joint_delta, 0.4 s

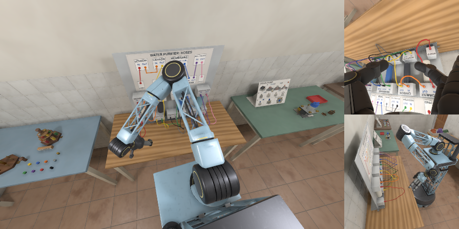R joints 3 67 70 134 -97 97 73, 466 269 1121, 50 -36 -79, 58 82 -1, 60, tips 0 -43 167, 30 125 157, 0 41 169, -30 125 157. Torso joints 747. Base. Head -16 50. Camera 14 182 1894, 62 -18 -77, -28 -96 0

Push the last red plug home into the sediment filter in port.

done
